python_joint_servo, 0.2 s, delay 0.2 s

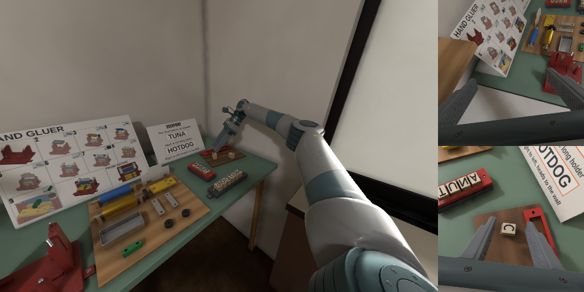R joints 103 57 -97 54 -54 82 -67, 728 -500 77, 27 52 -81, 89 -46 0, 56. L joints 101 63 -54 87 -65 92 -24, 611 371 324, 42 -61 -67, -86 -50 -7, 128. Torso joints 458. Base. Head -38 25. Camera 128 -56 436, 71 -55 -43, -61 -79 0
right.servo_j([1.792, 0.999, -1.693, 0.942, -0.938, 1.430, -1.162])
right.gripper.move(0.056)
left.servo_j([1.770, 1.101, -0.941, 1.526, -1.137, 1.600, -0.427])
left.gripper.move(0.128)
torso.move(0.458)
base.move(0.000, 0.000, 0.000)
head.move(-0.659, 0.438)

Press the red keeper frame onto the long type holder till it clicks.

right.servo_j([1.875, 1.113, -1.775, 1.234, -1.120, 1.125, -0.606])
